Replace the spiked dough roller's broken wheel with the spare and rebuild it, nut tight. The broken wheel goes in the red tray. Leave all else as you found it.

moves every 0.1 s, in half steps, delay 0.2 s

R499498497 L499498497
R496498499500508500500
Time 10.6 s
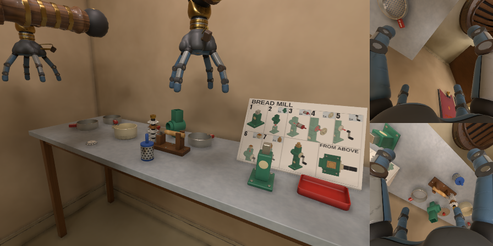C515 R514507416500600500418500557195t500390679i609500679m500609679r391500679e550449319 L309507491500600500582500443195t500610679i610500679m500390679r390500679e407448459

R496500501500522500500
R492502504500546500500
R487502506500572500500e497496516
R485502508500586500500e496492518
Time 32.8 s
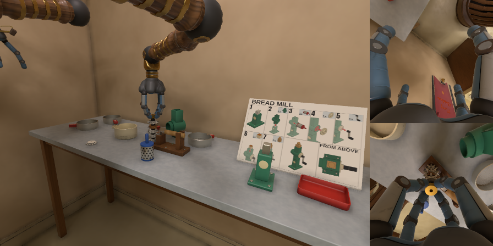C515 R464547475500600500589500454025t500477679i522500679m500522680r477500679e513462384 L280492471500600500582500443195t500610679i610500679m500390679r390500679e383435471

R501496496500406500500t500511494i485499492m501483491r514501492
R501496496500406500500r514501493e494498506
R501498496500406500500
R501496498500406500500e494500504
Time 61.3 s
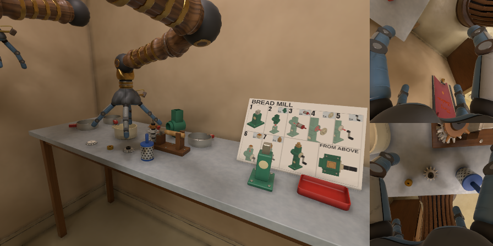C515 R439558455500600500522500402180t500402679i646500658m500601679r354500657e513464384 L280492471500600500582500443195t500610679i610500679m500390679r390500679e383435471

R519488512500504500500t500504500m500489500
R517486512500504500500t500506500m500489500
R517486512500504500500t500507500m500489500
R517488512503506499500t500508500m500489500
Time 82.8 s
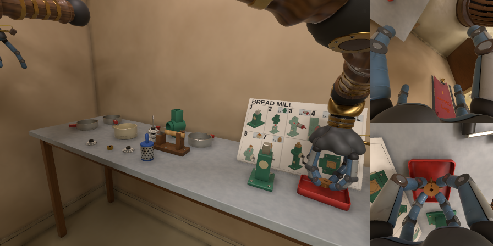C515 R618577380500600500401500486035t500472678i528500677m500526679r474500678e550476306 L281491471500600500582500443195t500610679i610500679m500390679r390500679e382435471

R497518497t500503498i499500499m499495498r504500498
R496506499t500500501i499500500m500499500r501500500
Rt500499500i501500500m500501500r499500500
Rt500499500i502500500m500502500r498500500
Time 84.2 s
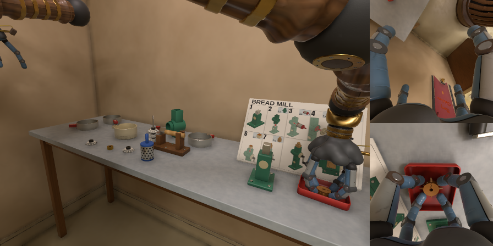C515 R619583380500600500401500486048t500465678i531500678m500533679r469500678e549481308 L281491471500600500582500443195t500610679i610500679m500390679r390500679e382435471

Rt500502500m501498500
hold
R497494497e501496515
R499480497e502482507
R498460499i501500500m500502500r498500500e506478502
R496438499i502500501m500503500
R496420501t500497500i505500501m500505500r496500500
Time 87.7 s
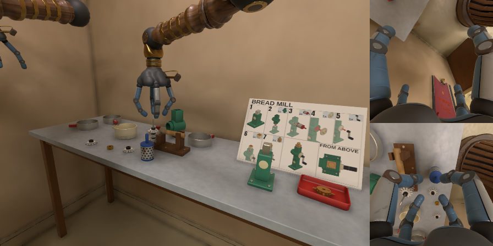C515 R470536438501600499405500470059t500461678i540500679m500539679r460500679e536451356 L280492471500600500582500443195t500610679i610500679m500390679r390500679e382435471

R386516541501496503500e426518586
R387518539502496501500e421522582 Le504506499
R386520541502494501500e417524576
R386524541e409522574
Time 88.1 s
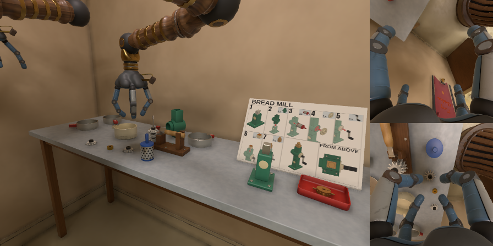C515 R444540449500600499405500467059t500461678i540500679m500539679r460500679e521453376 L280492471500600500582500443195t500610679i610500679m500390679r390500679e383435471

R387530539502496501500e405526568
R389530538502496501500e400530562
R391536538502496501500e399534554
R394544537e397534547
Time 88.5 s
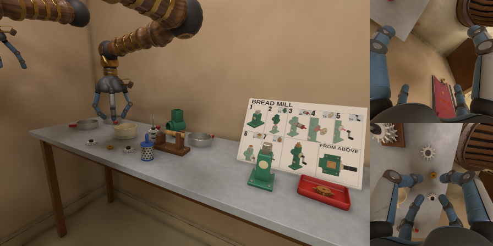C515 R418546459500600499407500464059t500461678i540500679m500539679r460500679e501458393 L280492471500600500582500443195t500610679i610500679m500390679r390500679e383435471

R398554537504498501500e395538540
R405564535504498501500e395546531
R421574529e405546522
R441580521504498501500
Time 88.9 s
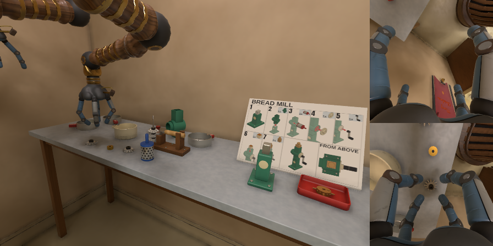C515 R395557468500600499407500462059t500461678i540500679m500539679r460500679e478465404 L280492471500600500582500443195t500610679i610500679m500390679r390500679e383435471

R467566510
R489544503
R502522501
hold
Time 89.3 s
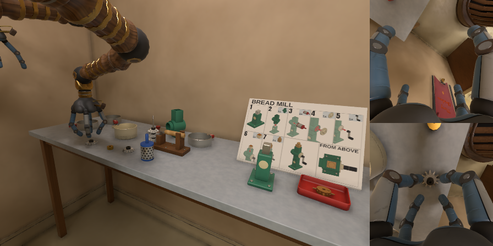C515 R383572472501600499408500461059t500461678i540500679m500539679r460500679e461475407 L280492471500600500582500443195t500610679i610500679m500390679r390500679e383435470

hold
hold
R501508496
R501520496
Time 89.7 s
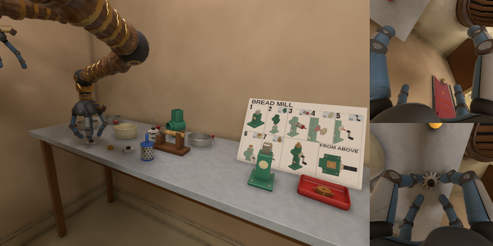C515 R383575472500600500408500461059t500461678i540500679m500539679r460500679e460477407 L280492471500600500582500443195t500610679i610500679m500390679r390500679e383435470

R503530499
R503534499
R501530496e483514501
R499522496
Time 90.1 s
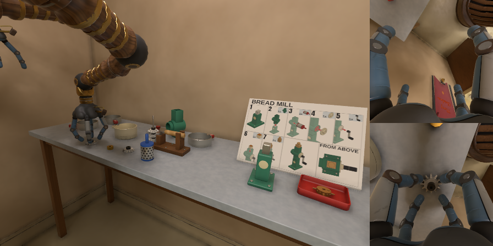C515 R383579472500600500408500461059t500461678i540500679m500539679r460500679e459480406 L280492471500600500582500443195t500610679i610500679m500390679r390500679e383435470

R501510498
hold
Rt500502500i498500500m500498500r502501500
Rt500504500i496500500m500496500r504501500
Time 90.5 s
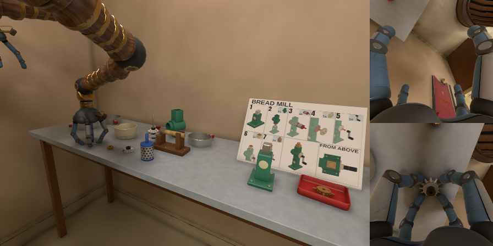C515 R383584472500600500408500461059t500461678i539500679m500539678r461499678e458482406 L280492471500600500582500443195t500610679i610500679m500390679r390500679e383435470

hold
Rt500504500i496500500m500496500r504500500
Rt500504500i496500500m500496500r504500500
Ri496500500m500496500r504500500
Rt500501500i496500500m500496500r504500500
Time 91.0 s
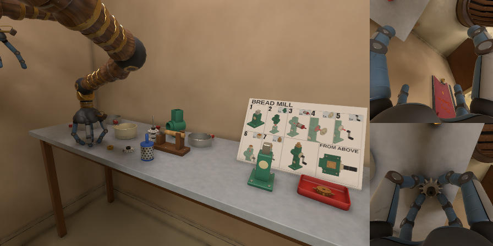C515 R383584472500600500408500461050t500465678i535500678m500535678r465500678e458482406 L280492471500600500582500443195t500610679i610500679m500390679r390500679e383435470

Ri499500500m500499500r501500500
Rt500504499i495500498m500495498r505500498
Rt500505498i494500497m500493497r506500497
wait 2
Rt500505499i493500498m500493498r507500498
Rt500505498i492500497m500492497r508500497
Rt500506498i491500497m500491497r509500497
R501498496t500507497i490500496m500489496r510500496
R501490496t500508497i489500496m500488495r511500496
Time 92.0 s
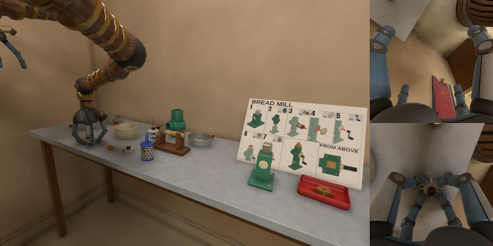C515 R383584472500600500408500461044t500468678i531500678m500532678r469500678e458482406 L280492471500600500582500443195t500610679i610500679m500390679r390500679e383435470

R503478497
R505460497500496500500t500505498i491501496m500491496r509500496
R511442499500492500500t500505498i490501496
R528428498500484500500r510500496e528462503
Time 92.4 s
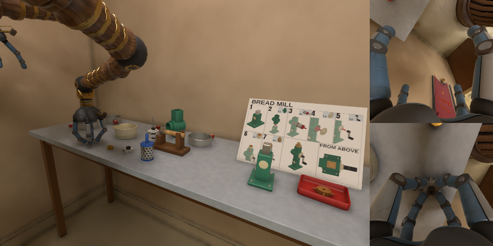C515 R384582472500600500408500461035t500472677i528499677m500527677r472500677e459481406 L280492471500600500582500443195t500610679i610500679m500390679r390500679e383435470

R549420499500476500500e544452501
R567420501498468499500e557454493
R584422502498462499500t500505498m500490496r510501496e565460487
R592428500497460501500e571460481
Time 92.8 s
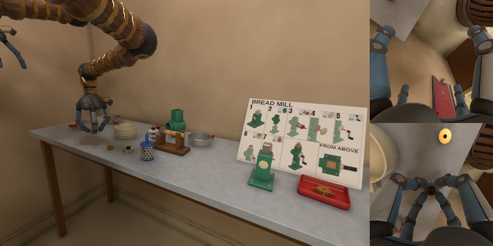C515 R391565473500600501415501447035t500473677i528500677m500527677r473500677e467472406 L280492471500600500582500443195t500610679i610500679m500390679r390500679e383435470

R598436502498460499500
R602444501498460499500i490501496
R604450502500458500500r511501495e566476471
R607456501500458500500i489501495e562476470
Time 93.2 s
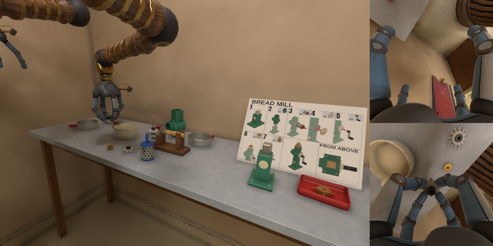C515 R412550474500600500435500424035t500473677i528500677m500527677r473500677e484463402 L280492471500600500582500443195t500610679i610500679m500390679r390500679e383435471

R609460501498460499500t500506498e556478470
R609466501498460499500e552484468
R611470502500458500500e550488468
R604478502500462500500m500489495e543492470
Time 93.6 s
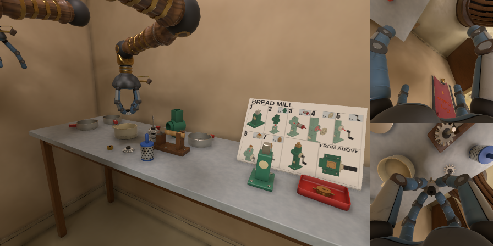C515 R436541474500600500462500407034t500473677i528500677m500527677r473500677e499457394 L280492471500600500582500443195t500610679i610500679m500390679r390500679e383435471

R592490500500466500500e533496477
R573502500501474498500
R554510501501482498500
R530516499501490498500
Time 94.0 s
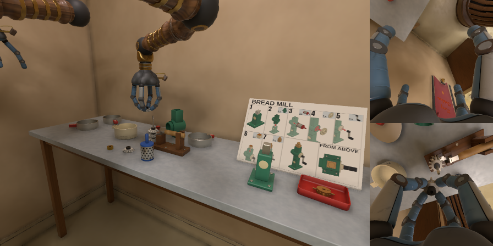C515 R458538475499600500490500401034t500473677i528500677m500527677r473500677e511454386 L280492471500600500582500443195t500610679i610500679m500390679r390500679e383435471

R511518497501496498500
R503512497
R501502496500500500500
hold
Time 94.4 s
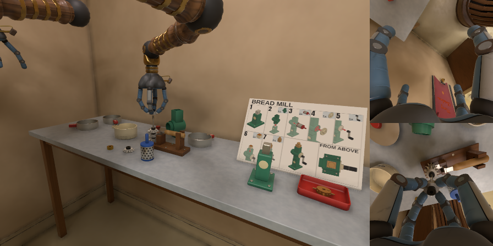C515 R464541475500600500497500400034t500473677i528500677m500527677r473500677e513456384 L280492471500600500582500443195t500610679i610500679m500390679r390500679e382435471

hold
hold
R499502496
R499504496
R501506496
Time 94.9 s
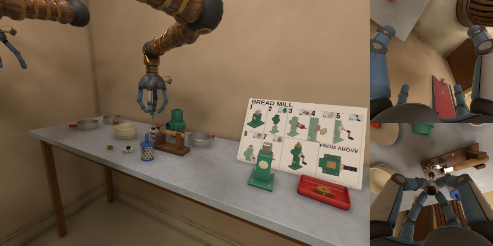C515 R464542475500600500497500400034t500473677i528500677m500527677r473500677e513457384 L280492471500600500582500443195t500610679i610500679m500390679r390500679e383435471

R501506496
R501508496
R501508496
R499506497r511502495
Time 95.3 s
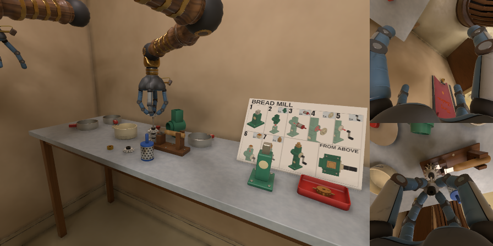C515 R464544475500600500497500400034t500473677i528500677m500527677r473500677e513458384 L280492471500600500582500443195t500610679i610500679m500390679r390500679e383435471

R499506497
R501508498
R501508496
R501508496
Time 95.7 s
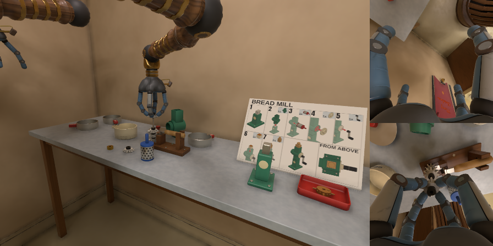C515 R464545475500600500497500400034t500473677i528500677m500527677r473500677e513459384 L280492471500600500582500443195t500610679i610500679m500390679r390500679e383435471

R501508496
R499508497
R499506497
hold
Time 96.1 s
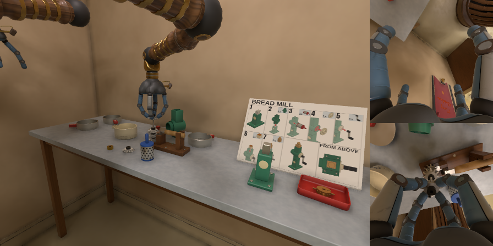C515 R464548475500600500497500400034t500473677i528500677m500527677r473500677e513460384 L280492471500600500582500443195t500610679i610500679m500390679r390500679e383435471

R501500496
Ri488502495
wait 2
R501508498e495500503
R501520498
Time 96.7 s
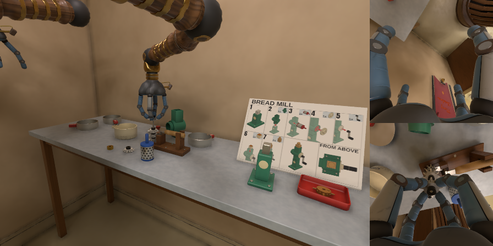C515 R464549475500600500497500400034t500474677i527500678m500527677r473500677e513461384 L280492471500600500582500443195t500610679i610500679m500390679r390500679e383435471

R501530496
R499536496
R499534496
R501524496t500504498i491502496m500492497r509502496
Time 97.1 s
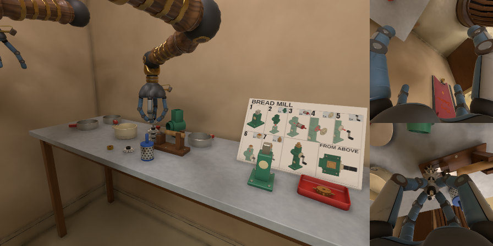C515 R464553475500600500497500400034t500474677i527500678m500527677r473500677e512463384 L280492471500600500582500443195t500610679i610500679m500390679r390500679e383435471

R501512496t500501500i497501499m500497499r503501499
Rt500499500i501500500m500501500r499500500
Rt500498500i502500500m500501500r498500500
Rt500498500i502500500m500502500r497500500
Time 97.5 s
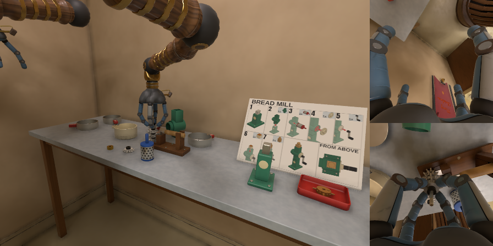C515 R464559475500600500497500400035t500474677i527500678m500528678r473500677e512466384 L280492471500600500582500443195t500610679i610500679m500390679r390500679e383435471

Rt500497500i503500500m500503500r497500500
Rt500493500i507500500m500507500r493500500
Rt500491501i509500501m500509501r493500501
R501498498t500492501m500508501
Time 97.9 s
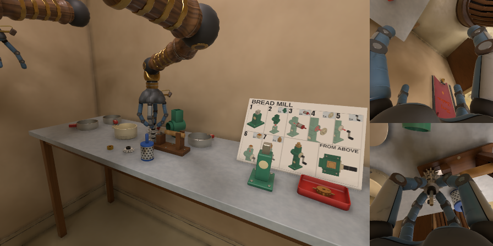C515 R464559475500600500497500400038t500471677i529500677m500529677r470500677e512466384 L280492471500600500582500443195t500610679i610500679m500390679r390500679e383435471

Rt500497501i504500501m500504501
Ri501500501m500501501
hold
hold
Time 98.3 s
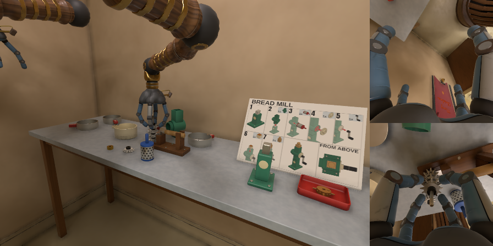C515 R464559475500600500497500400055t500463679i538500679m500538679r464500678e512466384 L280492471500600500582500443195t500610679i610500679m500390679r390500679e383435471

hold
R501482496
R501462496e499482502
R501442496e502470501
R499430497t500497500i502500500m500502500r497500501e502464501
R494436494e499468504
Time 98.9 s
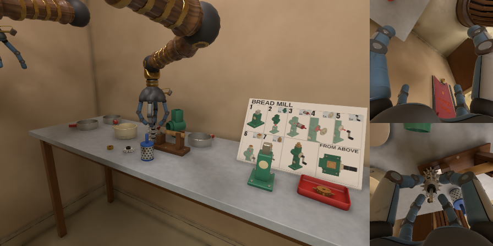C515 R464557475500600500497500400055t500463679i537500679m500538679r464500678e512464384 L280492471500600500582500443195t500610679i610500679m500390679r390500679e383435471

R486450485500498500500i502500500
R464476467500494500500
R444500451500488500500
R432528438499486502500e497512503
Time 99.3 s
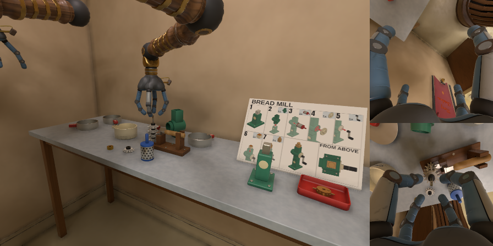C515 R463542474500600500497500400059t500460679i539500679m500539679r461500679e514457383 L280492471500600500582500443195t500610679i610500679m500390679r390500679e383435471

R427552434499484502500
R431572440500484500500
R443586448500484500500
R460594462499484502500e480554510
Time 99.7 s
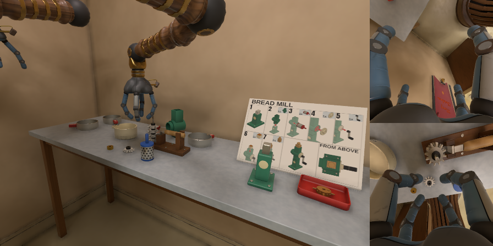C515 R448548462500600501508501400060t500460679i539500679m500539679r461500679e514459383 L280492471500600500582500443195t500610679i610500679m500390679r390500679e383435471

R474592475499486502500e480548508
R488570486500490500500
R496544492500492500500
R499520496
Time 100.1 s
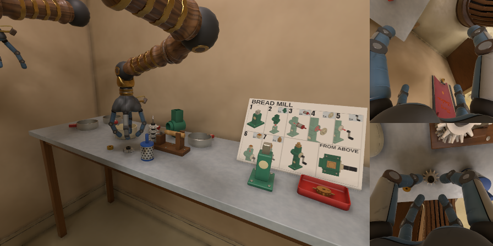C515 R438568454500600500519500402060t500460679i539500679m500539679r461500679e511470384 L280492471500600500582500443195t500610679i610500679m500390679r390500679e383435471

hold
hold
R501506498
R501518498
